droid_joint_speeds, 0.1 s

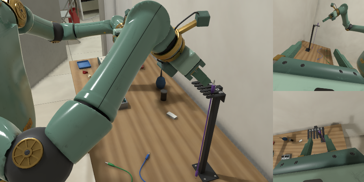R joints 82 23 -56 90 -154 93 6, 631 -65 411, 63 34 -70, 41 -91 -8, 40. L joints 15 59 -2 89 -61 79 -100, 482 343 333, 40 -91 -7, -91 -41 4, 110. Torso joints 378. Base. Camera 479 -590 693, 0 85 -53, 100 0 0

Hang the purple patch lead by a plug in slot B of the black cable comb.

[0.41, -0.16, -0.52, -0.30, -0.03, 0.07, 0.38, 0.63, 0.00, 0.00, 0.00, 0.00, 0.00, 0.00, 0.00, 0.00, 0.003, 0.000, 0.000, 0.00]
